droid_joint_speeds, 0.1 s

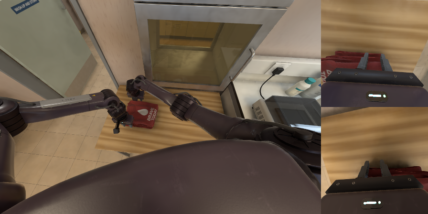R joints 51 -9 -45 33 -39 -62 -79, 628 23 62, 24 -5 -97, -40 -92 -6, 32. L joints 80 30 -114 96 -62 -11 131, 429 124 74, 0 0 -100, 40 92 0, 35. Torso joints 786. Base. Camera 123 -16 741, 50 -13 -86, -26 -97 0

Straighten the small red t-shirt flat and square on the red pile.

[-0.06, 0.02, -0.01, 0.11, -0.03, -0.05, 0.06, 0.71, 0.00, 0.00, 0.00, 0.00, 0.00, 0.00, 0.00, 0.68, 0.000, 0.000, 0.000, 0.00]
